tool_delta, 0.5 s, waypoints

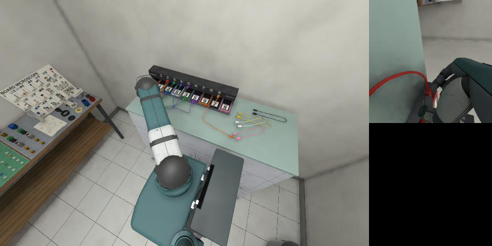R -294 764 888, 31 70 64, -90 -1 45, 2, tips 18 34 106, 18 57 108, 7 46 63. Base. Head -66 55. Camera 784, 0 82 57, 100 0 0

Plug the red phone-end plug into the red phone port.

R497500504500500500498t501515491i503486491m500500500 B499500500 E502500
